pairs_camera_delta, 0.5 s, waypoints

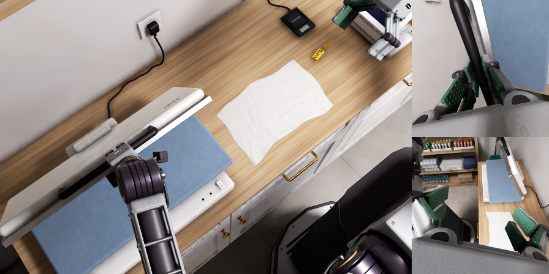R 327 -213 969, -59 70 41, -40 -69 60, 112. L -202 45 1033, -34 -16 93, 50 80 33, 17. Camera 1377, -4 -38 -93

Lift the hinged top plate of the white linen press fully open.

R: position x=-1 y=+0 z=+1 | L: position x=-27 y=-40 z=-12 rotation rx=+0.4 ry=-0.4 rz=+0.0 grip=-3
